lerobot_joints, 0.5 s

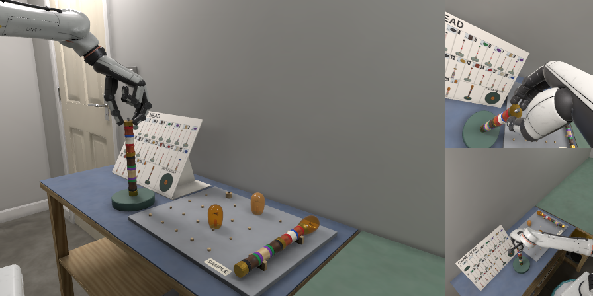R joints -41 -3 91 -52 81 31, 517 284 286, 0 1 -100, 99 -15 -1, 24, tips 22 44 176, 34 89 178, 8 89 178, -15 60 80, -31 60 73. Torso joints 328. Base. Camera 220 -689 429, 54 80 -24, 83 -56 0
{"j1.pos": -40.9, "j2.pos": -3.4, "j3.pos": 91.3, "j4.pos": -52.3, "j5.pos": 81.5, "j6.pos": 31.4, "grip.pos": 17, "thumb_x.pos": 22.1, "thumb_y.pos": 44.3, "thumb_z.pos": 176.5, "index_x.pos": 33.6, "index_y.pos": 89.2, "index_z.pos": 178.1, "middle_x.pos": 8.3, "middle_y.pos": 89.0, "middle_z.pos": 178.4, "ring_x.pos": -14.6, "ring_y.pos": 60.0, "ring_z.pos": 79.7, "little_x.pos": -31.2, "little_y.pos": 59.6, "little_z.pos": 72.5, "t1.pos": 328.1, "forward.pos": 0.0, "left.pos": 0.0, "turn_left.pos": 0.0}

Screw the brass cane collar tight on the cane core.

{"j1.pos": -46.4, "j2.pos": 13.8, "j3.pos": 71.2, "j4.pos": -82.1, "j5.pos": 126.7, "j6.pos": 51.4, "grip.pos": 6, "thumb_x.pos": 20.4, "thumb_y.pos": 56.0, "thumb_z.pos": 173.6, "index_x.pos": 32.4, "index_y.pos": 83.0, "index_z.pos": 176.3, "middle_x.pos": 8.8, "middle_y.pos": 81.9, "middle_z.pos": 175.9, "ring_x.pos": -14.9, "ring_y.pos": 60.5, "ring_z.pos": 79.3, "little_x.pos": -30.6, "little_y.pos": 59.5, "little_z.pos": 72.4, "t1.pos": 328.2, "forward.pos": 0.0, "left.pos": -0.1, "turn_left.pos": 0.0}
